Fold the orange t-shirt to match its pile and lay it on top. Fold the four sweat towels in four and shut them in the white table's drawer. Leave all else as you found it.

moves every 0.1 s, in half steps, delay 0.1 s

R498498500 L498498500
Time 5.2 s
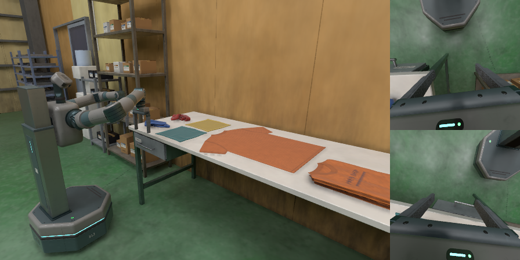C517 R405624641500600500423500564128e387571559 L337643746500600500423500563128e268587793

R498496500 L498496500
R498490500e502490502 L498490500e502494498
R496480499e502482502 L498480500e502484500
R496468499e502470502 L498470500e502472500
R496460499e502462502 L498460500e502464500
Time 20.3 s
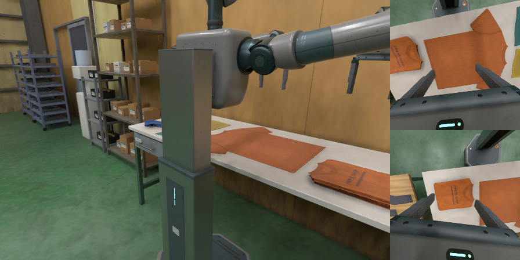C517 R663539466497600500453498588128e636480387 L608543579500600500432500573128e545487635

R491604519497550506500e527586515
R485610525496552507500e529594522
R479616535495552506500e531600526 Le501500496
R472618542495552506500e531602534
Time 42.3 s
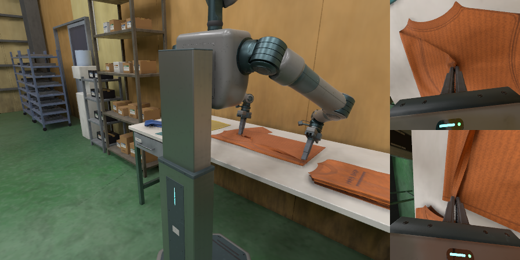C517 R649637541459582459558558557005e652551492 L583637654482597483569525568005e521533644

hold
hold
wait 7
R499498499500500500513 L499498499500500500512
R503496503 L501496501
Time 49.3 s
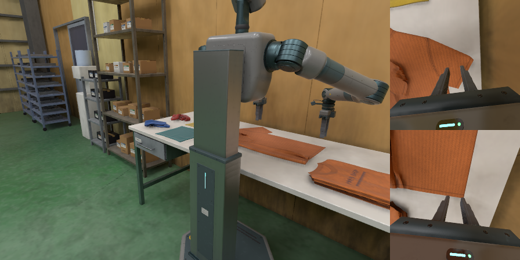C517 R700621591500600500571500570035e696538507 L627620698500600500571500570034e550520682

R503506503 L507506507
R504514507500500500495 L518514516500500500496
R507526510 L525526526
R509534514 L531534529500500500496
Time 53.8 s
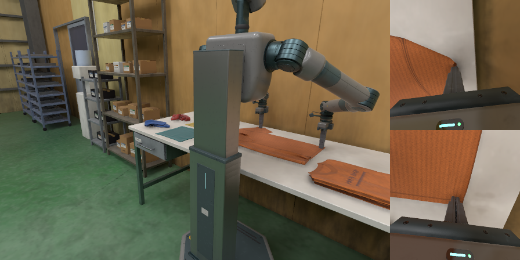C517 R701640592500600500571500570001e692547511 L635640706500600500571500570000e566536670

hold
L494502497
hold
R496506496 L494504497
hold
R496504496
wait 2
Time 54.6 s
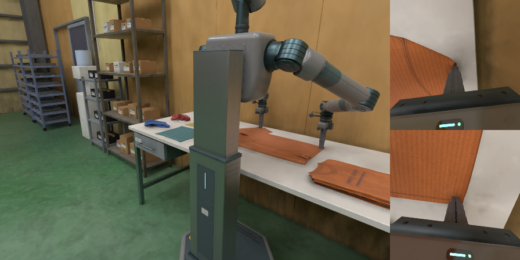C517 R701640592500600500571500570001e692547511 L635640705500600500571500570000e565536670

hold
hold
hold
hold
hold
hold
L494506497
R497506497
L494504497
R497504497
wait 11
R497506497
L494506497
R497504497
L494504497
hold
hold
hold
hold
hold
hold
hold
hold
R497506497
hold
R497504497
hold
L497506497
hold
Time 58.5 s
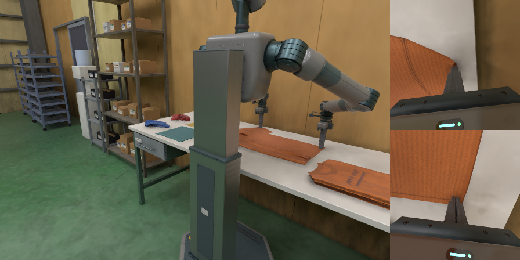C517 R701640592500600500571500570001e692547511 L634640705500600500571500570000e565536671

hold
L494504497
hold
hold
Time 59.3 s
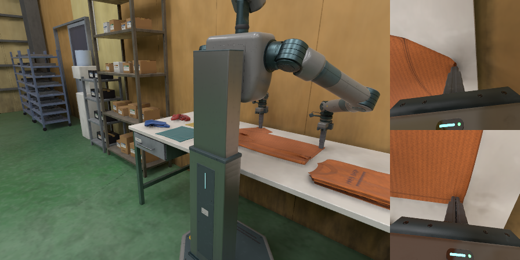C517 R701640592500600500571500570001e692547511 L634640705500600500571500570000e565536671

R496478496 L493468493
L493472493
R497488497
hold
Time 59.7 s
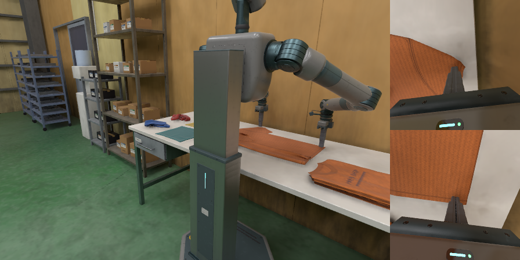C517 R700637591500600500571500570001e693546510 L633636704500600500571500570000e562533674

hold
hold
hold
hold
R499496501500500500540 L500500497501500499540
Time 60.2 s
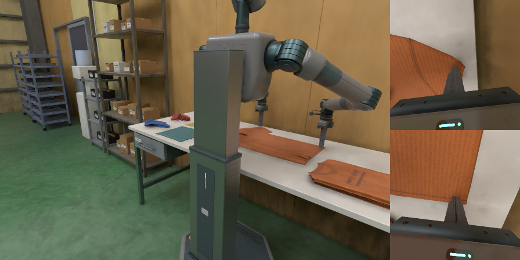C517 R700637591500600500571500570001e693546509 L633635704500600499571501570000e561533674

R502496504501500501540 L501500499503500500540
R504496507501500501536 L501502499503500500530
R506498508 L501504499
R503502506 L499506499
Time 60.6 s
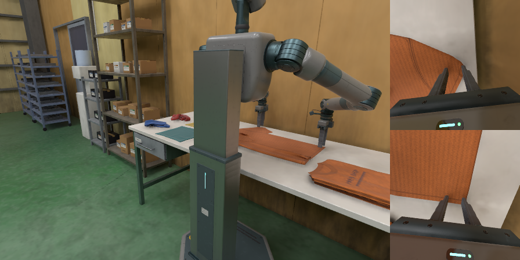C517 R701637592500600500571500570041e693546510 L634636704500600500571500570042e562533674

R500506503 L497510497
R499510499 L497512497
R499510499 L497512497
R499508499
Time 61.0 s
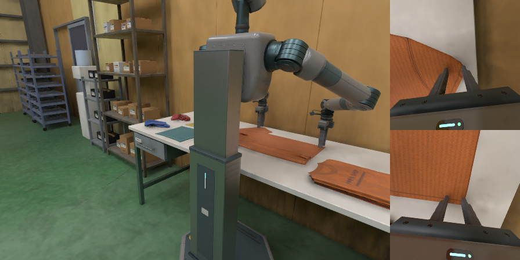C517 R701638593499600500571500570041e692546511 L634638704500600501571500570042e562534673

hold
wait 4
R496496499
hold
hold
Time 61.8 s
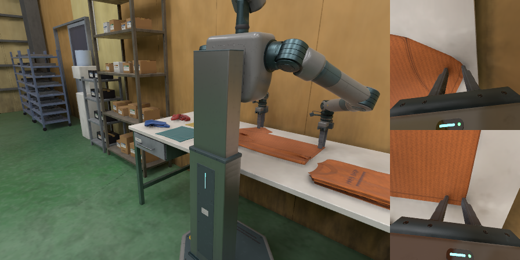C517 R701639593499600500571500570041e692547511 L634639704500600501571500570042e563535672

hold
R499498499 L497500497
R499504499 L497502497
R499508499 L497506497
R499510499
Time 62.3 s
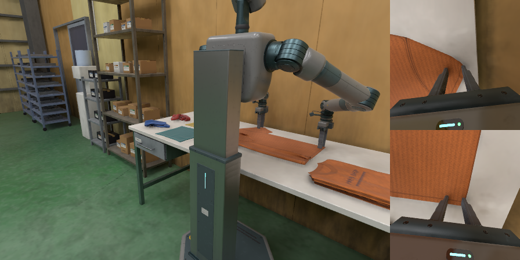C517 R701639593499600500571500570041e692547511 L634639704500600501571500570042e563535672

R499508499 L499502499
R499508499 L499500499
L499502499
R499506499 L499502499
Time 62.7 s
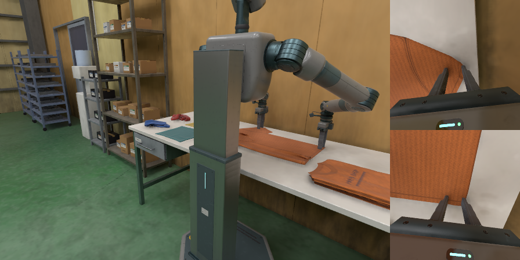C517 R701640593499600500571500570041e692547512 L634640704500600501571500570042e563536672

R499504499
L499504499
R499504499501500499493 L497504497500500500492
R496504496 L496504496
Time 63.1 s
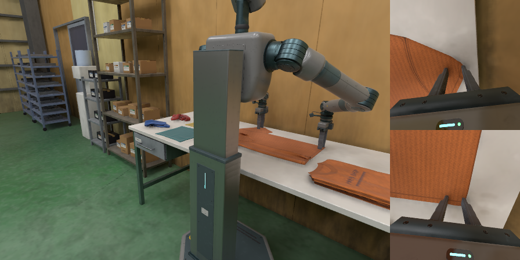C517 R701640593499600500571500570041e692547512 L634640704500600501571500570042e564536671

R494504495500500500495 L494502495500500500495
R493504493 L493502493
R493504493500500500494 L490504493500500500494
R491504492 L488504492
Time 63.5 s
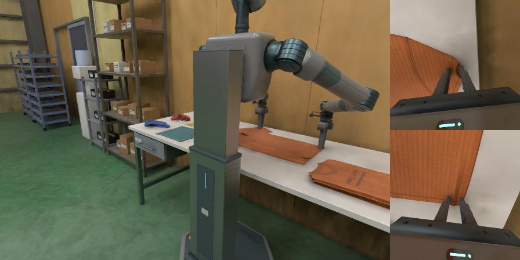C517 R701640592500600500571500570030e692547511 L634640704500600501571499570030e563536672

R491504492500500500495 L488504492500500500494
R490504490 L490502490
R491506492500500500494 L491502492500500500495
R493506490 L490504493
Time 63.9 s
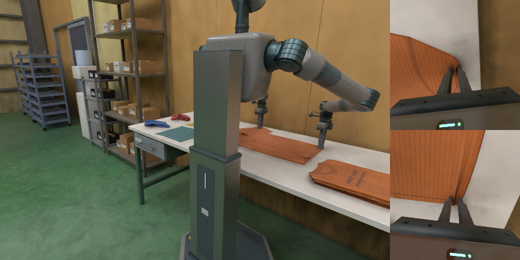C517 R700640591500600500571500570013e692547510 L633640703500600501571499570013e560536673

R493504490500500500496 L490504493500500500496
R491504489 L488504492
R491506489500500500495 L490504490499500501495
R493506490 L490504490
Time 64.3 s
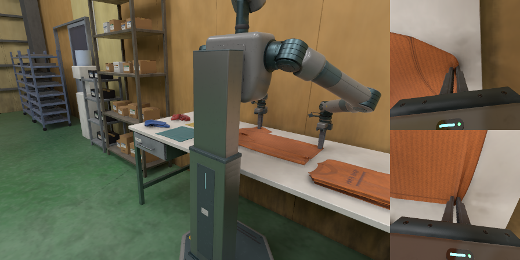C517 R699640591500600501571499570009e692547509 L632640702501600501571499570009e559536674

R493506490 L490504493
R493506493499500501500 L491504495
R494506495
hold
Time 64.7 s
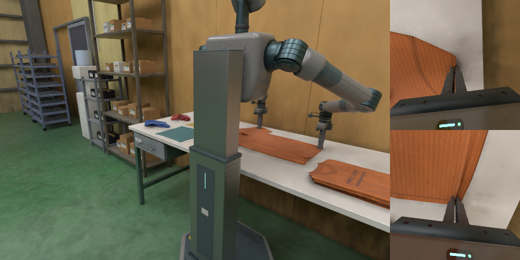C517 R698640590500600501571499570004e692547508 L631640701500600500571499570004e558535674

hold
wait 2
R496498496500500500500 L493486496501500499500
R496490496 L491468495
R494484495501500499500 L490450493503500497500
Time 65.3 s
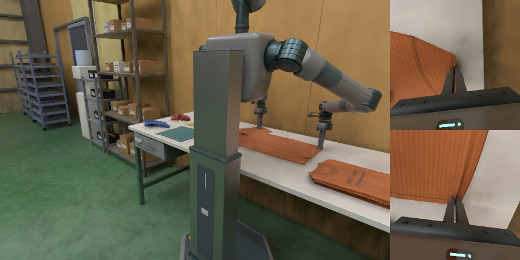C517 R698640590500600501571499570004e692547508 L631639701501600501571499570004e558535675

R494480495503500497500 L488442489503500497500
R496480493 L482440484503500497500
R494480492503500497500 L478440480503500497500
R494482492503500497500 L474442475503500497500
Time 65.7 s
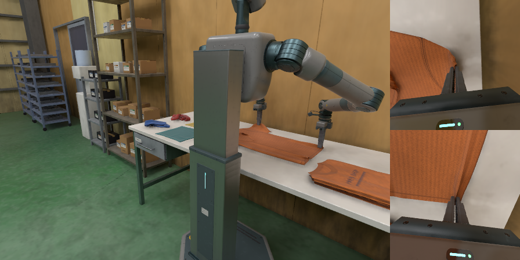C517 R697637589501600502571498570004e693546506 L629630699502600503571496570004e551530679

R491482492503500497500 L471442473504500496500e458460524
R491482492504500496500 L469442468504500496500
R490480490 L466442466504500496500
R488480489504500496500 L462444462503500497500
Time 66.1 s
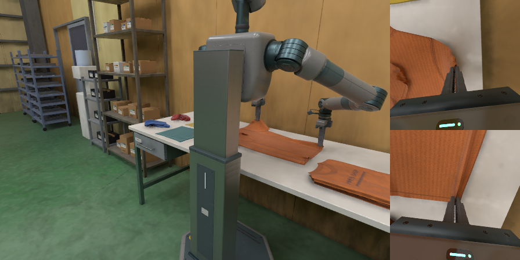C517 R696634588504600504571494570004e694545502 L623619694505600506571492570004e540521685

R488480489 L461444463504500496500
R487480488504500496500 L459446462504500496500
R487482488504500496500 L458444460504500496500
R485482486504500496500 L456444456504500496500
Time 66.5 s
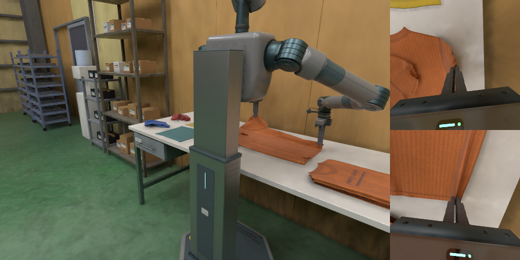C517 R694631586506600506571492570004e694544500 L618611689508599508571489569004e533517687

R485482486504500496500 L452444452504500496500
R484482485504500496500 L449448449504500496500
R484482482504500496500 L444452445503500494500e446474507
R482486481504500496500 L440464441504500496500
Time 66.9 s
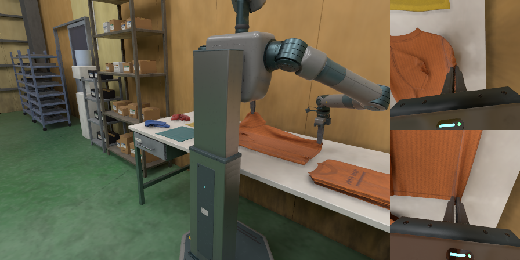C517 R692628584509599509571488570004e695543496 L610602681511599511571484569004e523513689

R481488482504500496500 L437474438505500494500
R481494482504500496500 L436488437505500494500
R482498481504500496500 L436502437505500494500
R481502482504500496500 L437518438504500496500
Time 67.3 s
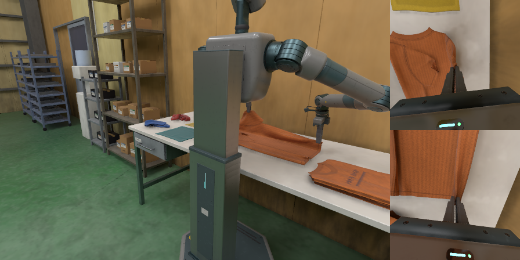C517 R689627581511599511570484569004e695543492 L599598671515598515570479568004e514510690

R481504482504500496500 L440528441504500496500
R482508484504500496500 L444538445504500496500
R485510484504500496500 L449542449505500494500
R488510486505500494500 L455546455505500494500
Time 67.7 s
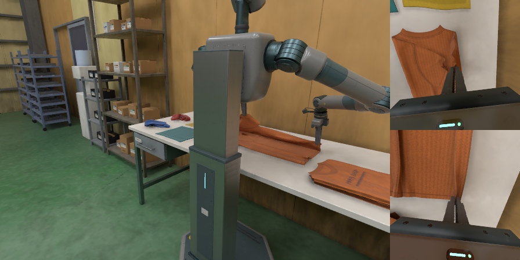C517 R686628578514598514570480569004e694544487 L589604660518597518569475568004e506516689

R487510488 L458546458504500496500e483534492
R487512488504500496500 L460546460504500496500e486534492
R488512489504500496500 L462544462504500496500e487536491
R490512488504500496500 L463546463505500494500e485540489
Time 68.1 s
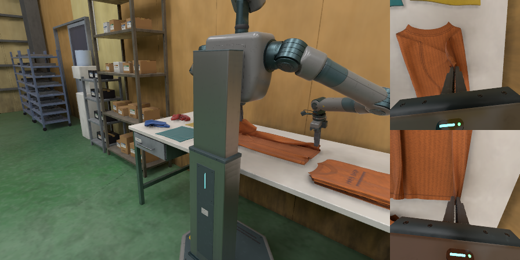C517 R684630576516597516569477568004e693545486 L582611654520596520568472567004e503521688

R491510489506500497500 L465546464505500494500e485540489
R491510489506500497500 L466546466
R491510492504500496500 L469548468504500496500
R493510493504500496500 L474548473504500496500
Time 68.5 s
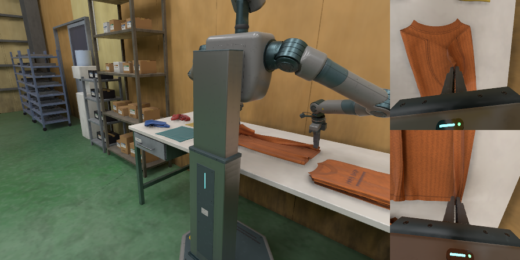C517 R683632575518597518569474568004e692547483 L577619648523595523568468566004e501527686

R493510493 L477550478504500496500
R494512495503500497500 L482548484504500496500
R496510496503500497500 L485546486504500496500
R497510497503500497500 L490544490
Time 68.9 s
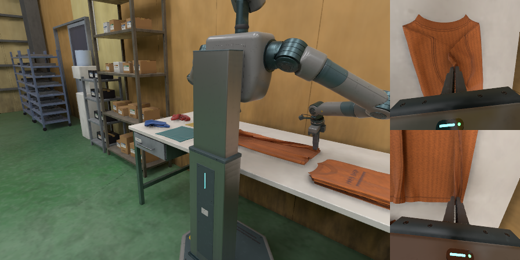C517 R682634574520596520568472567004e691548481 L573628645525594525567465566004e499535683

R497508497503500497500 L493540493503500497500
R499506499 L496528496
hold
R499500499
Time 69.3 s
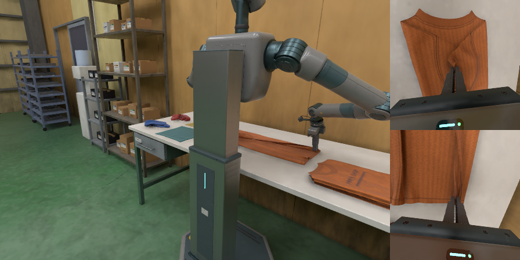C517 R682636574522595521568470567004e691549481 L572635644526593526566463565004e499539681

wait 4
L500500500
hold
hold
hold
R499498499500500500537 L500498497500500500538
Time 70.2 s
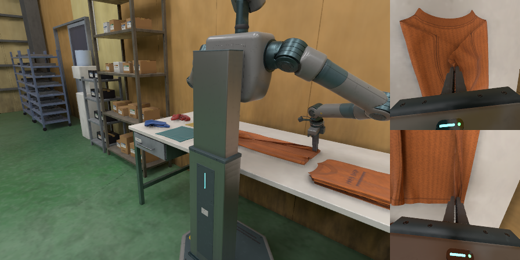C517 R681636574522595521568470567004e691550481 L572635644526593526566463565004e499540681

hold
hold
hold
hold
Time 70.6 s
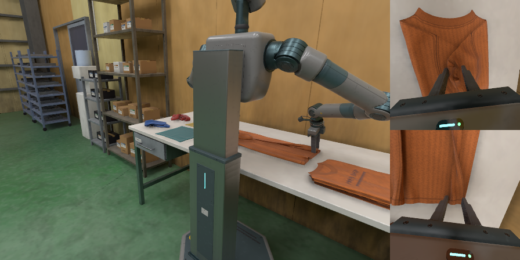C517 R681636574521595521568470567041e691550481 L572635644526593526566463565042e499540681

hold
hold
hold
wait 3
R499494499500500500503 L499494499500500500503
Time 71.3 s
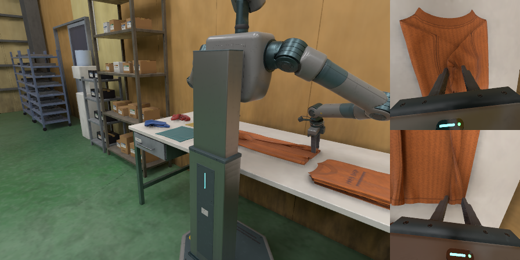C517 R681636574521595521568470567041e691550481 L572635644526593526566463565042e499540681

R496470493499500501500 L491472492499500501500
R485442489496502504500 L488446489497502503500e498468511
R466426493492510512500 L497432494493510510500e512448519
R443426502491520516500 L516432507492520517500
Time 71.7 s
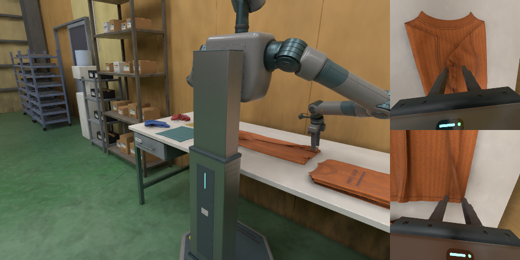C517 R679628573519596519570473566044e692547481 L571628643525594524568465565045e498536683

R431444518492530517500 L537446519494530521500
R425460534495536517500 L549460527495536520500
R426474544498540514500 L555472529496540519500
R425480548499542513500e487528584 L556478531498540517500
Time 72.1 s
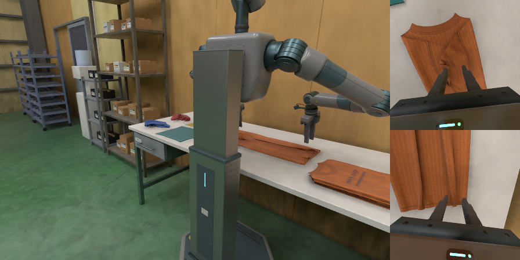C517 R669621576513598513582482555044e692548488 L577621646518597518581475553045e504528686

R424484549499542510500e482532587 L558482529499540516500
R425486553499542510500 L558484529499542513500
R425488553499542510500 L559488531499542513500
R427490555500542508500 L559488531498542511500
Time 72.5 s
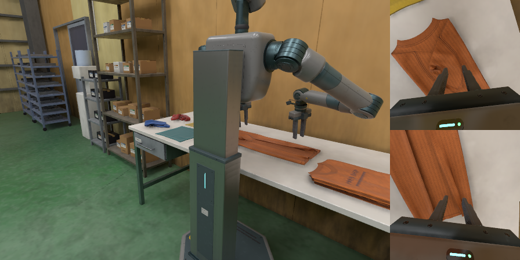C517 R655618586509599509595489529044e688555505 L588618652512598512594485529045e516519689

R427492555499542507500 L559490531499542510500
R425492556499542507500 L560490529499542510500e562466501
R424494555499542507500e456530588 L560492529499542510500
R424496555500542506500e463512589 L563494529497542509500
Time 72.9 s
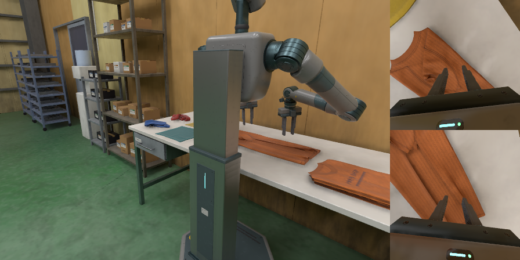C517 R644617595507600507599493508044e683560516 L597617657509599509599490508045e523515689

R423496556500542506500e468502590 L563496526497542509500
R423496559500542506500e469490592 L563496523499544507500
R420498559499542507500e463490592 L563496523499544507500
R420498559497544506500e462486590 L564498522497544506500
